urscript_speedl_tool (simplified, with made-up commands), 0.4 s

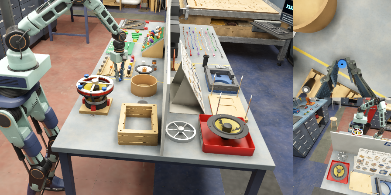R -137 804 1530, 0 100 0, -74 0 -67, 24. Base. Camera 831, 2 53 85, 100 -4 0

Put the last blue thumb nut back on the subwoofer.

speedl(in_tool([0.006, 0.007, -0.133, 0.01, 0.00, -1.01]), a=5)
rq_move(220)
set_base([0.000, 0.000, 0.000])
